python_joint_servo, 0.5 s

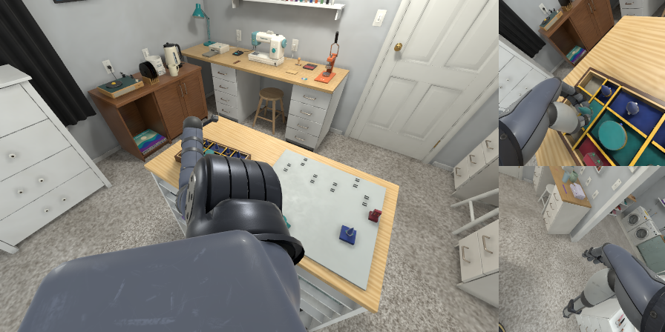R joints 103 39 -74 117 -107 98 -106, 496 -114 1293, 0 0 -100, 100 0 0, 96, tips 15 -12 123, 21 106 124, 4 106 125, -13 107 122, -28 104 102. L joints -22 32 92 68 8 -66 33, -40 830 920, 10 3 -99, 45 -89 2, 9, tips 15 -35 124, 24 -59 125, 7 -58 125, -11 -43 56, -22 -42 51. Torso joints 829. Base. Head 79 46. Camera 65 79 1541, 13 68 -72, 98 -19 0
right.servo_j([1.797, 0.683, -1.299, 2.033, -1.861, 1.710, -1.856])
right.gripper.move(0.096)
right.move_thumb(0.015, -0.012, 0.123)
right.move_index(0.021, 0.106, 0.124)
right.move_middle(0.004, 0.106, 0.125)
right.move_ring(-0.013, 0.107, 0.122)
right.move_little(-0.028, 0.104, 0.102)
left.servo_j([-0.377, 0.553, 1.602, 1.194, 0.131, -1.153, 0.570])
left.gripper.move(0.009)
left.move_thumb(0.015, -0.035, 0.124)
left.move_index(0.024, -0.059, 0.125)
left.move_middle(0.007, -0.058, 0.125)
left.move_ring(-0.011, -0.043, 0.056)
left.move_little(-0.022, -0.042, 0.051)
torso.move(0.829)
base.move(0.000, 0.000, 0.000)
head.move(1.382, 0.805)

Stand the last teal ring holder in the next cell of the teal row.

left.servo_j([-0.367, 0.552, 1.593, 1.160, 0.125, -1.116, 0.572])
left.gripper.move(0.000)
left.move_thumb(0.018, -0.045, 0.121)
left.move_index(0.022, -0.051, 0.122)
left.move_middle(0.006, -0.056, 0.124)
left.move_little(-0.021, -0.041, 0.051)
head.move(1.381, 0.806)
